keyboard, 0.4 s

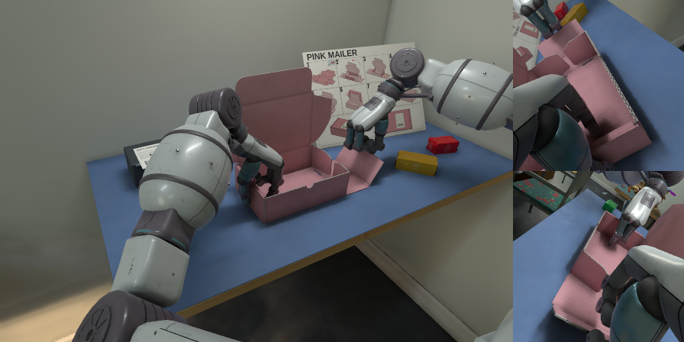R 282 481 823, -4 100 -2, -91 -5 -42, 0, tips 24 23 134, 29 39 104, 8 42 103. L 4 513 684, -11 99 -6, -87 -12 -48, 25, tips 21 -27 153, 22 -90 155, 9 -55 93. Base. Camera 541, 0 54 84, 100 0 0

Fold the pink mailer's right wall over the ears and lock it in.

L> z4 thumb 1 0 0 index 1 -1 -1
